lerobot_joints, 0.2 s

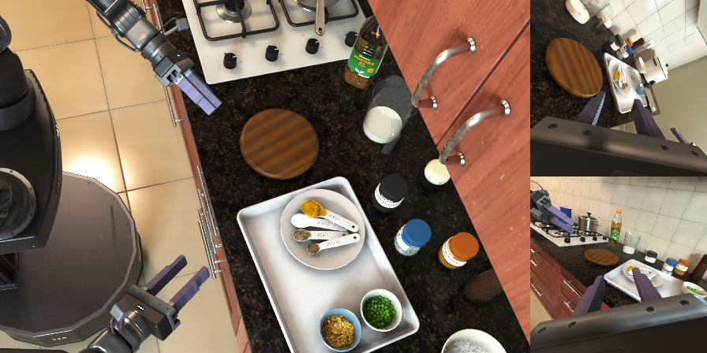R joints -53 -55 -86 114 12 48 54, 452 -395 158, 75 63 -20, 64 -63 43, 51. L joints -24 14 -16 130 116 32 76, 550 -25 156, 61 -71 -36, -33 -64 70, 51. Torso joints 557. Camera 435 -718 1242, 16 41 -90, 98 -19 9
{"right_j1.pos": -53.4, "right_j2.pos": -54.8, "right_j3.pos": -85.8, "right_j4.pos": 114.4, "right_j5.pos": 11.6, "right_j6.pos": 48.4, "right_j7.pos": 53.9, "right_grip.pos": 46, "left_j1.pos": -24.0, "left_j2.pos": 14.4, "left_j3.pos": -15.7, "left_j4.pos": 130.1, "left_j5.pos": 115.6, "left_j6.pos": 32.1, "left_j7.pos": 75.5, "left_grip.pos": 46, "t1.pos": 557.3}

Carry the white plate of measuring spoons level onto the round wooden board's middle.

{"right_j1.pos": -60.5, "right_j2.pos": -54.4, "right_j3.pos": -88.2, "right_j4.pos": 108.9, "right_j5.pos": 7.3, "right_j6.pos": 49.6, "right_j7.pos": 49.7, "right_grip.pos": 39, "left_j1.pos": -26.1, "left_j2.pos": 17.0, "left_j3.pos": -13.0, "left_j4.pos": 126.3, "left_j5.pos": 115.9, "left_j6.pos": 25.1, "left_j7.pos": 84.1, "left_grip.pos": 38, "t1.pos": 557.5}
